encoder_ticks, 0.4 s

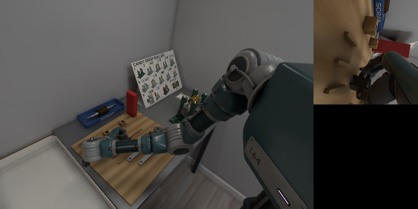R joints 14 15 -3 68 -40 -113 47, 348 -413 39, -80 -17 -58, 21 -98 0, 20, tips 15 27 125, 24 63 126, 7 62 126, -10 40 66, -21 39 60. Torso joints 845. Base. Camera 351 146 703, -18 -78 -60, -98 14 11
2204,2220,2019,2819,1594,762,2582,20,15,27,125,24,63,126,7,62,126,-10,40,66,-21,39,60,845,0,0,2048

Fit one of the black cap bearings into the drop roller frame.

2193,2207,2049,2866,1555,752,2545,3,17,48,119,23,55,123,6,55,122,-10,40,61,-20,40,55,845,0,0,2048
